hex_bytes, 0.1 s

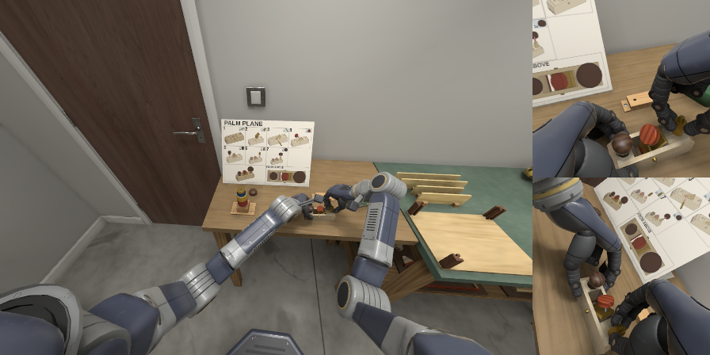R 257 565 424, 0 100 0, -59 0 81, 9, tips 15 36 123, 23 58 124, 6 61 125, -10 41 62, -21 40 56. L 176 597 430, 53 85 -1, -3 1 -100, 32, tips 16 -23 124, 24 -70 125, 6 -70 125, -10 -43 56, -22 -42 51. Base. Head 6 43. Camera 625, 0 68 73, 100 0 0

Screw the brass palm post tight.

7FA7F88037FE807A9BFFF80680F7F87FE7F37FD8008008008028037ED80880C7EE800800800800800800D2F800800800800800800800800800800800800800800800800800800800800
